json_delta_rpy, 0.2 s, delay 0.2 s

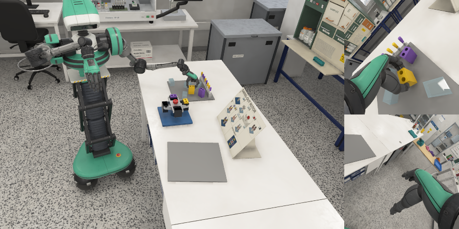R 556 -44 454, 0 0 -100, 100 0 0, 96, tips 15 -12 123, 21 106 124, 4 106 125, -13 107 122, -28 104 102. L 245 753 77, 0 0 -100, -37 -93 0, 45, tips 15 -15 124, 24 -75 125, 7 -75 125, -10 -40 66, -21 -39 59. Base. Camera 1860 -256 1245, -70 37 -61, 43 90 5

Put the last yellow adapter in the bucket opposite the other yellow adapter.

{"left": {"grip": 0.28, "thumb": {"thumb_x": 1.0, "thumb_y": -13.3, "thumb_z": -2.9}, "index": {"index_x": -0.2, "index_y": 6.6, "index_z": -1.0}, "middle": {"middle_x": -1.0, "middle_y": 6.0, "middle_z": -1.8}, "ring": {"ring_x": 0.0, "ring_y": -0.1, "ring_z": -2.9}, "little": {"little_x": 0.2, "little_y": 0.5, "little_z": -1.6}}}
